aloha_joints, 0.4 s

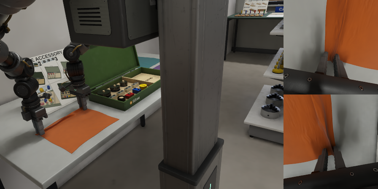R joints 64 2 -112 46 -56 -4 47, 544 -113 14, 0 0 -100, 100 2 0, 17. L joints 66 6 -117 55 -53 -4 54, 532 135 14, 0 0 -100, -100 -2 0, 16. Torso joints 946. Base. Camera -346 512 530, 57 -71 -41, -80 -60 -7
[1.143, 0.111, -2.035, 0.956, -0.917, -0.078, 0.938, 0.15, 1.109, 0.036, -1.958, 0.804, -0.970, -0.078, 0.817, 0.15, 0.946, 0.000, 0.000, 0.000]

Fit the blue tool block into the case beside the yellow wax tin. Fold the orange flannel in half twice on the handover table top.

[1.138, 0.106, -2.039, 0.938, -0.912, -0.071, 0.929, 0.10, 1.106, 0.032, -1.961, 0.792, -0.967, -0.074, 0.813, 0.10, 0.946, 0.000, 0.000, 0.000]
